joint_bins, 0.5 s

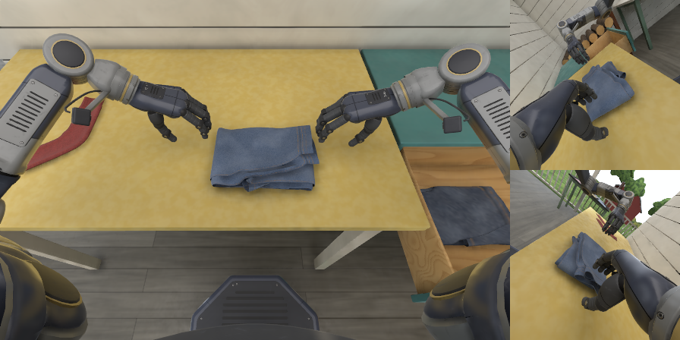R joints 63 71 -75 86 119 -84 -68, 449 -193 892, 0 27 -96, 1 96 27, 65, tips 15 7 124, 21 87 125, 4 87 125, -13 88 122, -27 88 110. L joints 56 70 -71 89 113 -82 -60, 455 154 900, 0 -23 -97, 0 97 -23, 65, tips 15 -7 125, 21 -86 125, 4 -87 125, -13 -87 122, -27 -89 109. Torso joints 467. Base. Head 0 58. Camera 102 0 1314, 53 0 -85, 0 -100 0

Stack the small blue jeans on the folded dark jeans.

116 129 123 137 122 146 142 153 128 132 128 128 126 128 128 126 128 128 127 128 128 126 128 115 126 121 139 114 144 145 143 128 120 128 128 132 128 128 130 128 128 130 128 128 130 128 128 128 128 128 128 128
